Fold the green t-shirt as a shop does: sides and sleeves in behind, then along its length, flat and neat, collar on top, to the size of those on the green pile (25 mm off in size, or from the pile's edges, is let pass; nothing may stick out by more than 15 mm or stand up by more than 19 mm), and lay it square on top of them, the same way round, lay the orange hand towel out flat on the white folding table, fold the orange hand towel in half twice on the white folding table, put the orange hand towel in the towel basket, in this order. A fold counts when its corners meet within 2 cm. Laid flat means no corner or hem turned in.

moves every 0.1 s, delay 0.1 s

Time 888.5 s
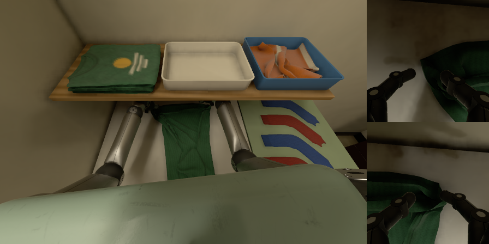C559 R540669395498588547599495515034t500473645i523603629m500525647r477601630e560628280 L443671383493588547600505505035t500527645i523397629m500475647r477398629e431627266 E494559

hold
R502500500499497500500 L499501500500502499500
R504502501499494501500 L498503502500504499500
R505503502500493502500 L497503503500505499500
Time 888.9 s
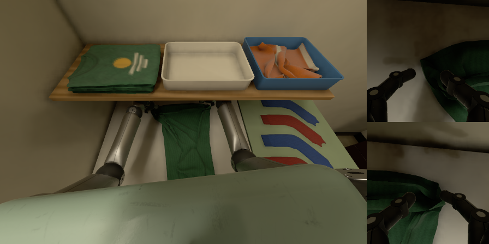C559 R541670396495589546598495519034t500473645i523603629m500525647r477601630e559628280 L443672383495588547600504502035t500527645i523397629m500475647r477398629e432627266 E494559

R505504501500493502500 L497503503500505499500
R505503501500492501500e498497506 L497504503500506498500
R505503502500491501500e499496508 L497504504500506498500
R506504502499491502500 L497503504500506498500
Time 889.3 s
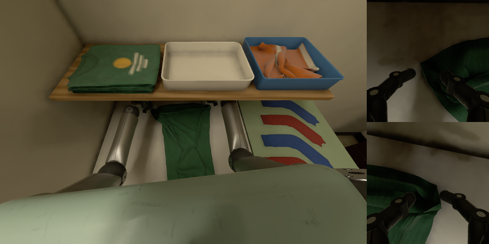C559 R543672397488588545595497531034t500473645i523603629m500525647r477601630e557627281 L442674385501588547600502493035t500527645i523397629m500475647r477398629e434627268 E494559

R505504501499492502500 L498503503500506499500
R505503501500493501500 L498503503500506499500
R504502500500494501500 L498502502500505499500e498497507
R503500500
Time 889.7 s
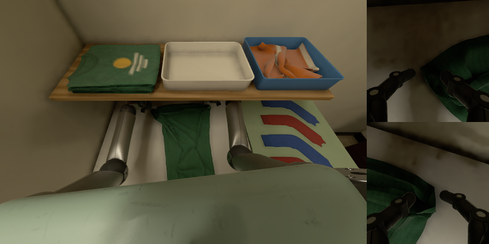C559 R545674397482589543592499540034t500473645i523603629m500525647r477601630e556626283 L441676387506588546599501485035t500527645i523397629m500475647r477398629e434626269 E494559

L499500499
R500499499
hold
R500500499500499500500
R499500500500498501500 L500501500500500499500
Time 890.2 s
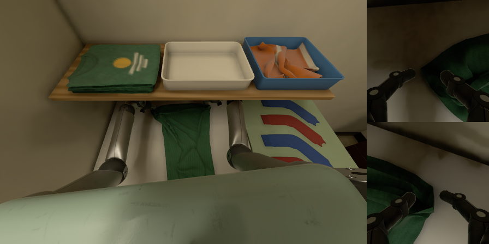C559 R545674398481588542591500542034t500473645i523603629m500525647r477601630e556625284 L441676387507588546599500484035t500527645i523397629m500475647r477398629e434626270 E494559

R498501502500497501500 L500503500
R498502503500497501500 L500504500500500498500
R498504503499497501500 L501505500
R498505503499496501500 L501505500501500498500
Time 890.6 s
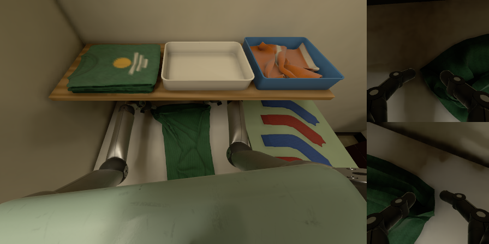C559 R545675399478588541589501546034t500473645i523603629m500525647r477601630e555624286 L441678387509588546599498484035t500527645i523397629m500475647r477398629e434626270 E494559

R499506502500495502500 L500506500
R500507500500496502500 L500507499500500499500
R500507500 L499506499
R500508499500499500500 L499505499
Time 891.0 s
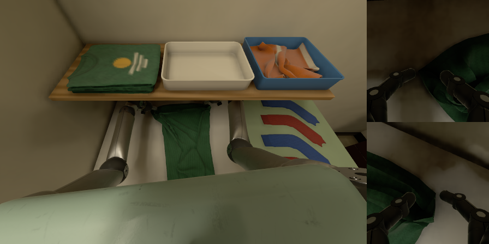C559 R544679400473588539586504551034t500473645i523603629m500525647r477601630e556622289 L441681387511588546599496484035t500527645i523397629m500475647r477398629e434626271 E494559

R500509499 L499505499
R500509499 L500504499
R500508499 L500503499
R500505498 L500502499
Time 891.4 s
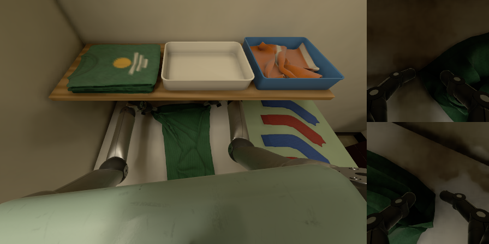C559 R544683400473588539586504552034t500473645i523603629m500525647r477601630e557622290 L441683387511588546599496484035t500527645i523397629m500475647r477398629e434625271 E494559

hold
hold
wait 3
R499500500
L500500500
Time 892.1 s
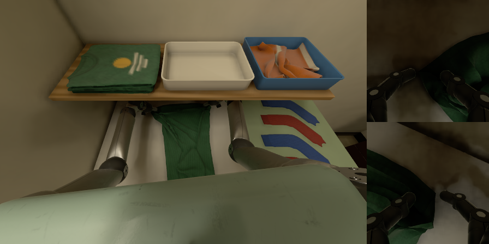C559 R544684400473588539586504552034t500473645i523603629m500525647r477601630e557622290 L441684387510588546599497484035t500527645i523397629m500475647r477398629e434625271 E494559

R500501500 L501501500
R500501500 L501501500
R499501500 L500501500
L500501500
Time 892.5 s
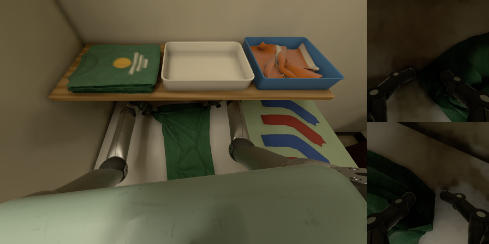C559 R544684400473588539586504552034t500473645i523603629m500525647r477601630e558622290 L441685388511588546599497484035t500527645i523397629m500475647r477398629e434625271 E494559

R499501500 L500501500
R499501500
L500502499
hold
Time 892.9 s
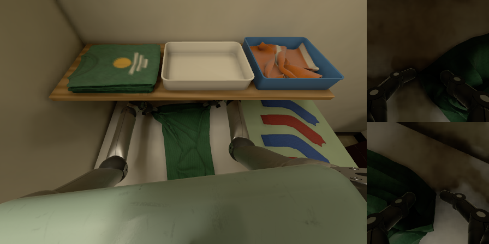C559 R544685401473588539586504551034t500473645i523603629m500525647r477601630e558622291 L441685388510588547599497484034t500527645i523397629m500475646r477398629e434625272 E494559

R500500499 L500501499
hold
Lm500499501
hold
R500501499 L500502499
R499501500m500501499
Lm500498501
Rm500501500
hold
Rm500501501
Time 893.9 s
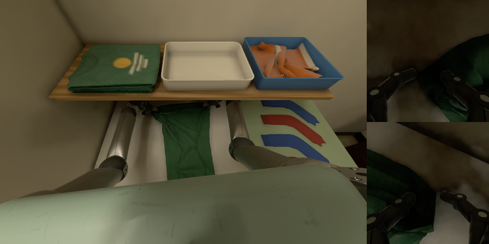C559 R544685401473588539586503551034t500473645i523603629m500525646r477601630e558622291 L441685389510588547599497484033t500527645i523397629m500476646r477398629e434625272 E494559

Lm500497501
Rm500501501
hold
R500501499
hold
Rm500502501 Lm500497502
hold
R499502500m500502502 Lm500496502
hold
R499501499
hold
Rm500503501
hold
Lm500495501
Rt500501500m500499500r500501499 Lt500499500m500500501
R499502499t500505500m500495500 L501503499t500496500m500505500
R498502499
R497502498m500495500 L502502498t500496500m500506500
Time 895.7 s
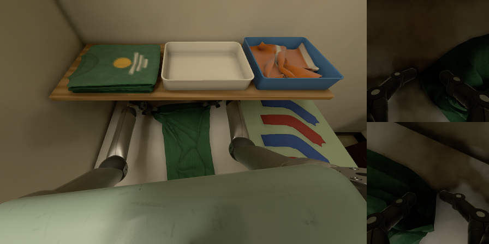C559 R544685401473588539586503551030t500475645i523603629m500523647r477601631e558622291 L441685389510588547599497484031t500525645i523397629m500477647r477398629e434625272 E494559

R497502497500500499500t500505500m500495500 L503502498500501500500t500496500m500506500
R498502497501500498500t500505500m500495500 L503502498500501502500t500496500m500505500
R498502497501500498500 L503502498500500503500t500496500m500505500
R498502498501500497500t500505500m500496500 L503502498500500503500t500496500m500505500
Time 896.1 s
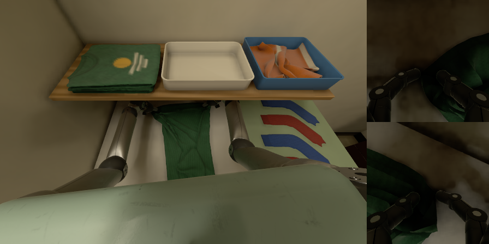C559 R543685401475588540586501551020t500480645i523603629m500518646r477601631e558623290 L442685389508588547599499484021t500521645i523397629m500482647r477398629e434625272 E494559

R499502498502500496500t500504500m500495500 L502503498500500504500t500496501m500505500
R499502498502500496500t500504500 L502503498500500505500t500496501m500505500
R499503499502500496500t500504500m500495500 L501503498500500505500m500505500
R499503499503500495500t500504500m500495500 L500504499500500505500t500496500m500505500
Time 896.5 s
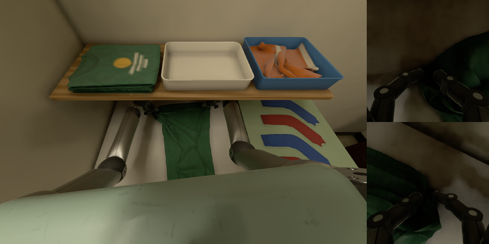C559 R542685401479588542586496551012t500484644i523603629m500513646r477601631e558624288 L444685389504588548598505483011t500517645i523397629m500488647r477398629e433625272 E494559

R499503498503500495500m500495500 L500505499500499505500t500495500m500505500
Rt500503501m500495500 L500504498m500506500
Rt500503501m500495500 Lt500496501m500506500
R501504499t500503501m500495500 L498504498500500501500t500496501m500506500
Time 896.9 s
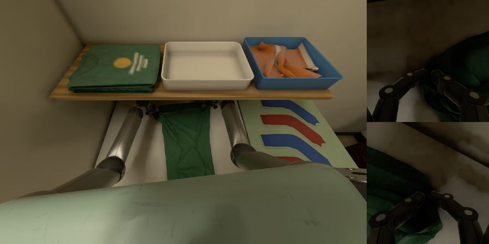C559 R541685401483588545585490551003t500487644i523603629m500508647r477601631e559625286 L444685389499588548598510484001t500512645i523397629m500493647r477398629e432625272 E494559

Rt500504501m500495500 Lt500496500m500506499
R501504499t500504500m500494499 Lt500495500
R501504499t500506498i500499501m500489495 Lt500494500
R501504499t500519490i500497503m500470482r500499501 Lt500494500
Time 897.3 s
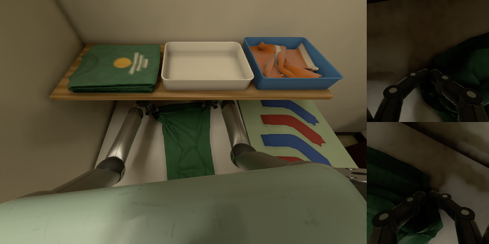C559 R541685401483588545585490551000t500489646i523603629m500507648r477601631e559625286 L444684389499587549598510484000t500509645i523397629m500496648r477398629e432625272 E494559

Rt500530482i500494505m500456466r500496503 Lt500494500
Rt500533478i500493506m500453460r500493506 Lt500493499
Ri500493505r500493506 Lt500486493i500503503m500523488r500501501
Ri500494505r500494505 Lt500475484i500505504m500539472r500504503
